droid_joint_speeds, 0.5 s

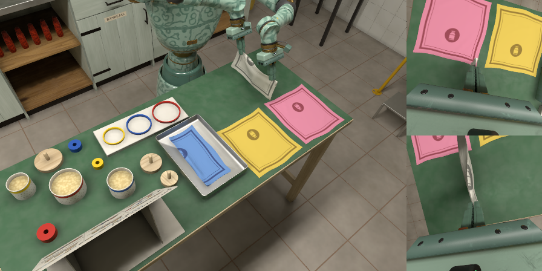R joints 126 -11 -108 94 -113 78 -109, 439 140 985, 40 10 -91, 25 -97 0, 2. L joints 90 31 -71 87 95 -113 -77, 638 191 985, 41 10 -91, 25 -97 1, 2. Torso joints 274. Base. Camera 1471 -499 1905, -55 25 -80, 36 93 5

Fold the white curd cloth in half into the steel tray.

[0.00, 0.00, 0.00, 0.00, 0.00, 0.00, 0.00, 1.00, 0.00, 0.00, 0.00, 0.00, 0.00, 0.00, 0.00, 0.99, 0.000, 0.097, -0.122, 0.005]
